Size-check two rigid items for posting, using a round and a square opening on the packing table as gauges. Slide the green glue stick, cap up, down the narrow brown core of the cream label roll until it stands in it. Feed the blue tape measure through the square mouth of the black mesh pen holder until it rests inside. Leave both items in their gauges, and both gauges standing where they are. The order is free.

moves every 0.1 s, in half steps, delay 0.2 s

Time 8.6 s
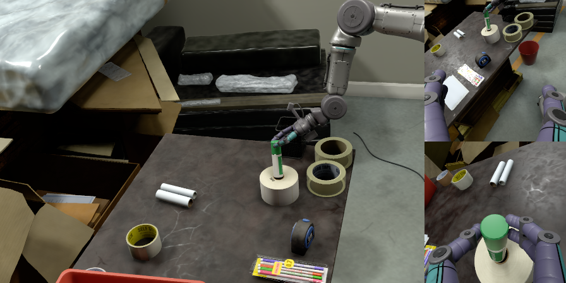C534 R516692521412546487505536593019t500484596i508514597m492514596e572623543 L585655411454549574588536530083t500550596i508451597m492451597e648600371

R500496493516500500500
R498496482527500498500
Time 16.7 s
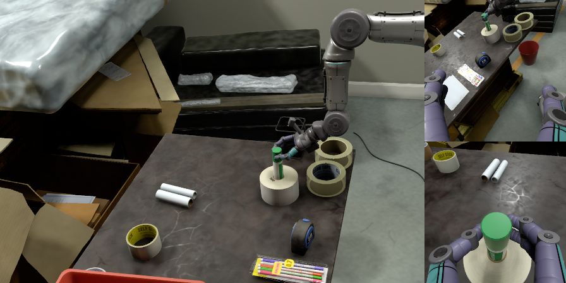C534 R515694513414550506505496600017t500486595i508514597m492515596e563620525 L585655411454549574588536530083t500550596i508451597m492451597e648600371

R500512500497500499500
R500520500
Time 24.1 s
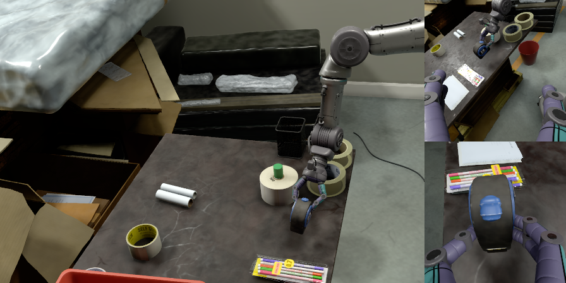C534 R528703480456563436411481542026t500480595i508517597m492517596e562622522 L585655411454549575588536530083t500550596i508451597m492451597e648600371

R503454578546476528500
R502456581549474526500
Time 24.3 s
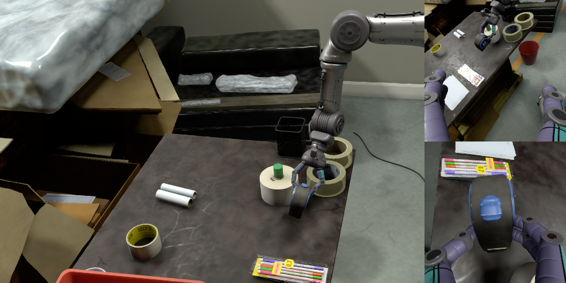C534 R528697491453569445412462527026t500480595i508517597m492517596e563614524 L585655411454549575588536530083t500550596i508451597m492451597e648600371

R504458582551474525500
R505462584551472523500
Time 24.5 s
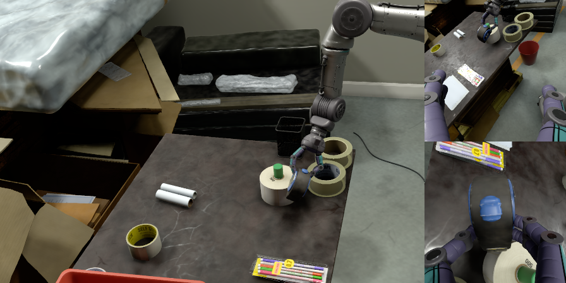C534 R528692500451574454414449510026t500480595i508517597m492517596e565607524 L585655411454549575588536530083t500550596i508451597m492451597e648600371

R503466585555470520500
R503470585555468518500
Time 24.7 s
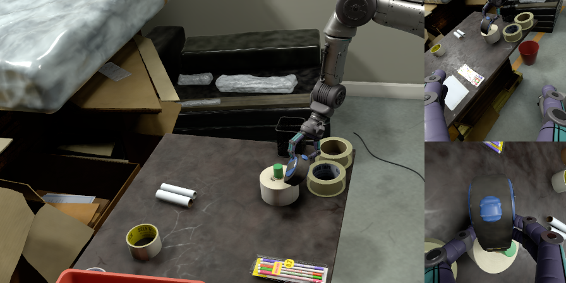C534 R529689507449577461418443496026t500480595i508517597m492517596e567602522 L585655411454549575588536530083t500550596i508451597m492451597e648600371

R504474587555466513500
R502480588556466510500
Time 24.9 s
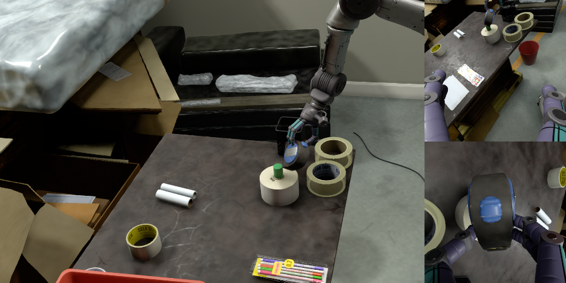C534 R529686517447580472424440474026t500480595i508517597m492517596e567598519 L585655411454549575588536530083t500550596i508451597m492451597e648600371

R502486588555466509500
R503492585555466506500
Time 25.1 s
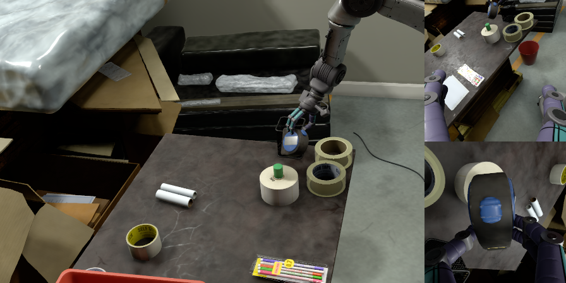C534 R529683527446583482432445452026t500480595i508517597m492517596e568597517 L585655411454549575588536530083t500550596i508451597m492451597e648600371

R503494585555468502500
R505498584555468497500
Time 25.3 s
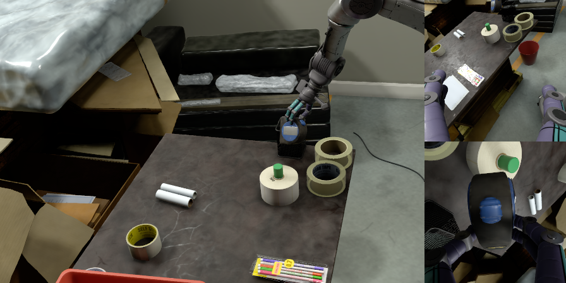C534 R530682537446584493441456433026t500480595i508517597m492517596e566599515 L585655411454549574588536530083t500550596i508451597m492451597e648600371

R504502580553468495500
R502510564543474497500
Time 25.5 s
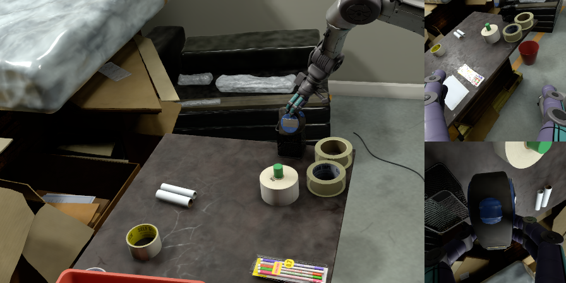C534 R530682549446584507453476415026t500480595i508517597m492517596e565602513 L585655411454549574588536530083t500550596i508451597m492451597e648600371

R503514547529482498500
R502514527517490497500
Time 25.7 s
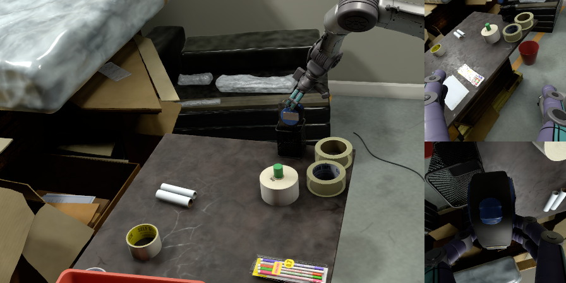C534 R530683555446583514460489409026t500480595i508517597m492517596e563607513 L585655411454549574588536530083t500550596i508451597m492451597e648600371

R501512509506496499500
R501506502
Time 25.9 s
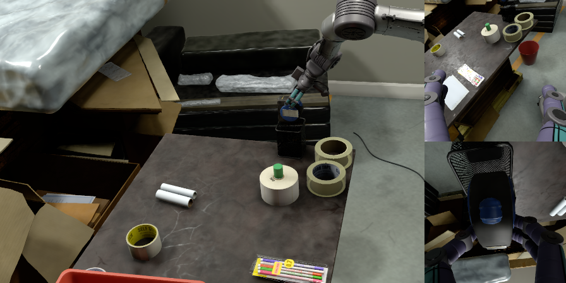C534 R530684559446582518466498406026t500480595i508517597m492517596e562610513 L585655411454549574588536530083t500550596i508451597m492451597e648600371

hold
R502498499
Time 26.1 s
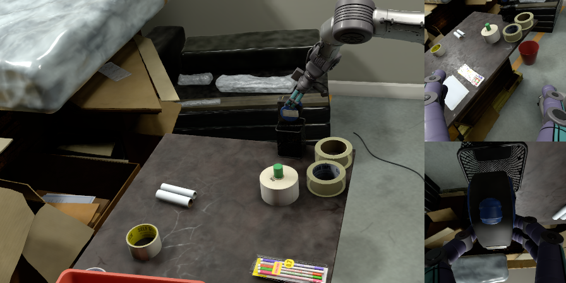C534 R530686560446582519467500406026t500480595i508517597m492517596e562611513 L585655411454549574588536530083t500550596i508451597m492451597e648600371

hold
hold
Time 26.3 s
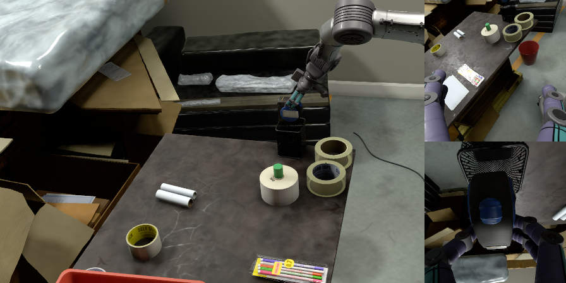C534 R530686560446582519467500406026t500480595i508517597m492517596e562611513 L585655411454549574588536530083t500550596i508451597m492451597e648600371

hold
R499502498501502502500
R499508498
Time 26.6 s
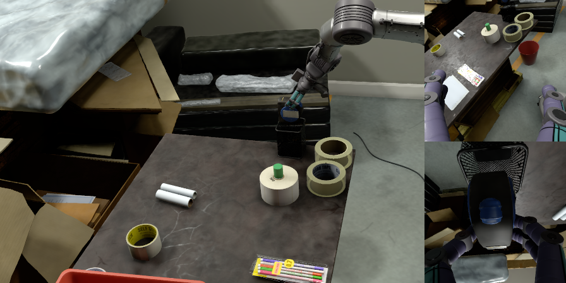C534 R530686560446582519466500406026t500480595i508517597m492517596e562611513 L585655411454549574588536530083t500550596i508451597m492451597e648600371

R499514498
R500522500501500502500
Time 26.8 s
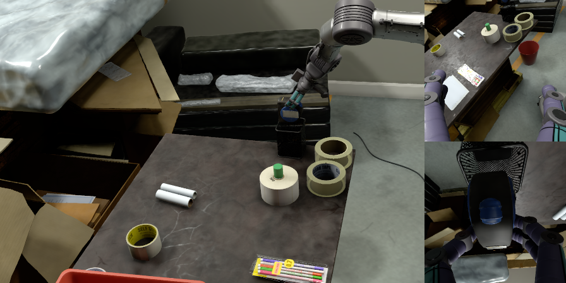C534 R530686560446582520466500406026t500480595i508517597m492517596e562612513 L585655411454549574588536530083t500550596i508451597m492451597e648600371

R500528500
R500532500
